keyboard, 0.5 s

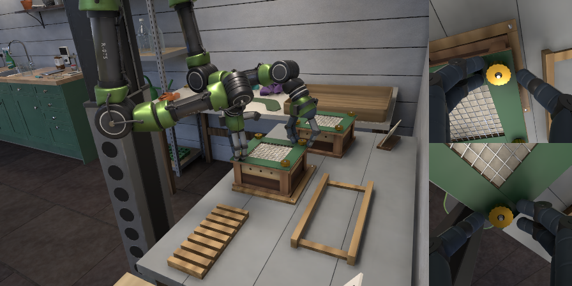R 27 443 909, 1 100 0, 24 0 -97, 37, tips 0 -28 145, 12 26 147, -12 26 147. L 250 444 957, 0 100 0, 64 0 -77, 37, tips 0 27 145, 12 -27 147, -12 -27 146. Base. Camera 565, -4 40 91, 99 10 0

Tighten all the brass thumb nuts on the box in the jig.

L> x1 middle 0 -1 1
